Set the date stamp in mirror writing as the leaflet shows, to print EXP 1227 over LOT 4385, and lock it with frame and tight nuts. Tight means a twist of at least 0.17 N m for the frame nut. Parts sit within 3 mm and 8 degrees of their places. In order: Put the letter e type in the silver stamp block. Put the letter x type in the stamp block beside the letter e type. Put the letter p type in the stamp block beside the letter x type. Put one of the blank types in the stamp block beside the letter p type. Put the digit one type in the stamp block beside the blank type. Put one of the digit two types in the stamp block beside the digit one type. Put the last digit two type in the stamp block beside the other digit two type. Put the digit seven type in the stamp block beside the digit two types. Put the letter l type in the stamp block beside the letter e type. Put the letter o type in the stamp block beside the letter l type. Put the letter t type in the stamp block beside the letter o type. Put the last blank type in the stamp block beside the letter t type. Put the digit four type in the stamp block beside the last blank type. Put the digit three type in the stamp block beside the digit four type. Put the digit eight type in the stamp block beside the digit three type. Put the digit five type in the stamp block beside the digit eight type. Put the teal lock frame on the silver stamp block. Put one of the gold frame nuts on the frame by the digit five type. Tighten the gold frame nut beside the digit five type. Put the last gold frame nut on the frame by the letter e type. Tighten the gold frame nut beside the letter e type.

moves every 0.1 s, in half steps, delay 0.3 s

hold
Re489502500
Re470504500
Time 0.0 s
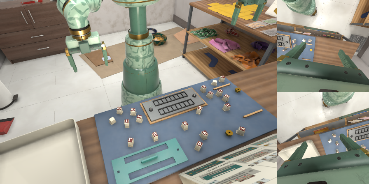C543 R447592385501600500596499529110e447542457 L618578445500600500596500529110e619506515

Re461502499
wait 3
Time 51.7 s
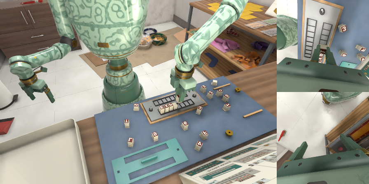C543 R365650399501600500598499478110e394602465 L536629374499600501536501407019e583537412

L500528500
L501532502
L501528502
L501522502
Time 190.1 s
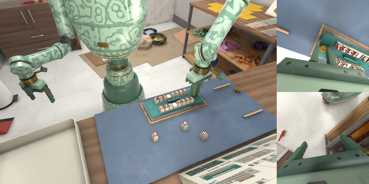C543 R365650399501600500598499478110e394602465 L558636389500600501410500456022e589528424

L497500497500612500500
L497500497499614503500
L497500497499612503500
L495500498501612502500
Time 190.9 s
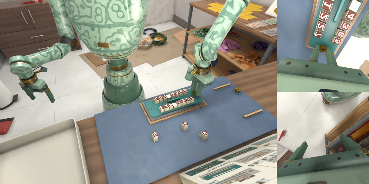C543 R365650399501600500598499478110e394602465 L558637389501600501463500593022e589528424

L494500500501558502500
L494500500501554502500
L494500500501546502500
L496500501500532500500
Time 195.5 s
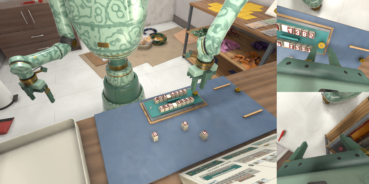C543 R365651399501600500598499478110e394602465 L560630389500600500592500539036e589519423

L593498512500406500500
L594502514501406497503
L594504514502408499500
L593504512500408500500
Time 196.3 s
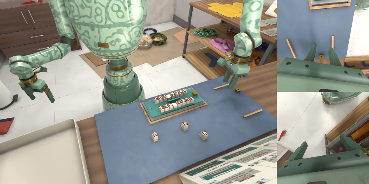C543 R365650399501600500598499478110e394602465 L598629394500600500486500599039e589511426

L518506504499482498500
hold
hold
L500500500500500500500
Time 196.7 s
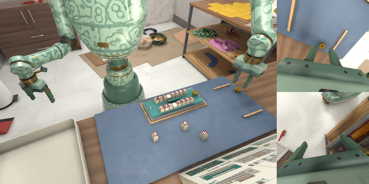C543 R365650399501600500598499478110e394602465 L612632395500600500441500581039e590517427

hold
hold
L499514503
L499532503
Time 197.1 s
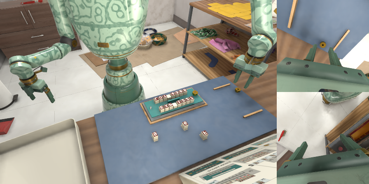C543 R365650399501600500598499478110e394602465 L612632396500600499439501579039e590517427

L501540502
L500536500
L498524501
L500514500
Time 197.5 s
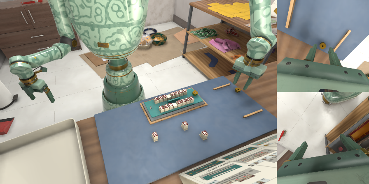C543 R365651399501600500598499478110e394602465 L612636396500600499439501579039e590520427

hold
L500502500500500500477
hold
hold
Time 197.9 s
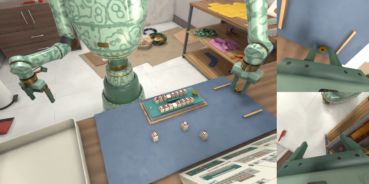C543 R365650399501600500598499478110e394602465 L612641396500600499439501579039e590526427

hold
L500496500
L500486500500500500493
L500472500500500500504
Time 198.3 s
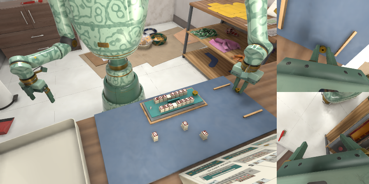C543 R365650399501600500598499478110e394602465 L612642396500600499439500579022e590526427

L500454500
L496446501500498500500
L484458497500486500500
L466476493500472500500
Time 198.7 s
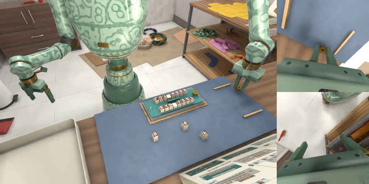C543 R365650399501600500598499478110e394602465 L612638396500600499439501580022e590523427

L438486486500448500500
L414486479500428500500
L405488476500420500500
L403490477500418500500
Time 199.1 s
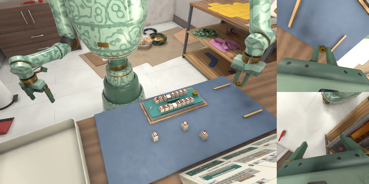C543 R365650399501600500598499478110e394602465 L607630395501600499428501569022e589514427

L404492479498418501500
L401494478499418503500
L398496476499414503500e506524506
L393496474500408500500e518548521
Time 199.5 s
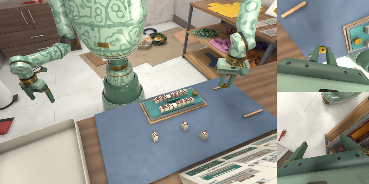C543 R365651399501600500598499478110e394602465 L587628390501600500402501520022e586508421

L386496470500404500500e517574517
L384496471500400500500e514604523
L379498470498400501500e508638529
L379498470498400501500e487664524
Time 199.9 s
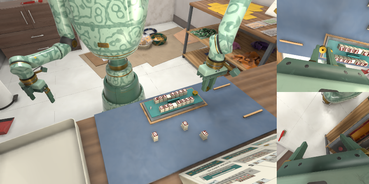C543 R365650399501600500598499478110e394603465 L565627384501600500410501457022e587513420

L381502474500398500500
L377500471500400500500
L378502473502402499500e427618456
L381504474502404499500e427578437
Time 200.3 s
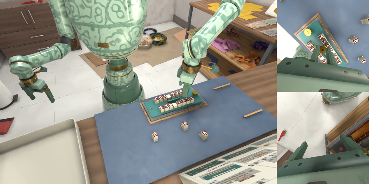C543 R365650399501600500598499478110e394602465 L540627378500600500461500408022e588540425

L385506475500408500500e427552430
L413508482498430501500e443534448
L447510489498456501500e463520468
L477506495501478502500e485508486
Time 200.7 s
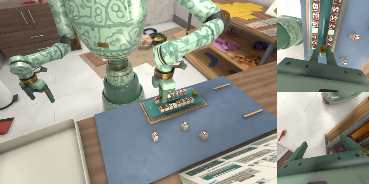C543 R365650399500600500598500478110e394602465 L515628372500600501532501405022e574566417

hold
hold
L501500502
hold
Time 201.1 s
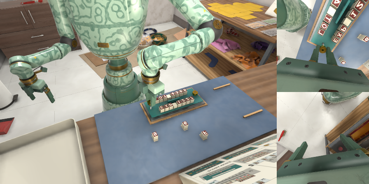C543 R365650399501600500598499478110e394602465 L505630369500600500558500418022e565571409

hold
hold
L501500502
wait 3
L503502501
L504508501
L504510501
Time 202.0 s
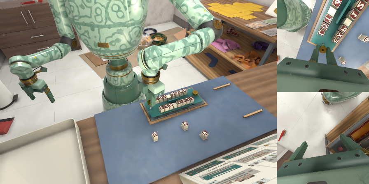C543 R365651399501600500598499478110e394602465 L505630370500600501558501418022e565571409

L503510501
L501510502
L501512502
L500512500
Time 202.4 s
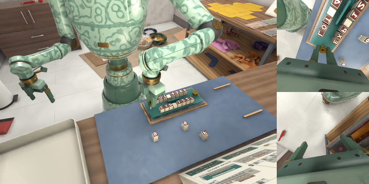C543 R365651399501600500598499478110e394602465 L505632370500600501557501418022e565571409

L500510500
L498510501
L498510501
L501508502
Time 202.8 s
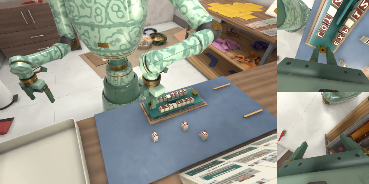C543 R365651399501600500598499478110e394602465 L506634370500600501558501418022e564572410

hold
L501502502
hold
hold
L501502502500524500500
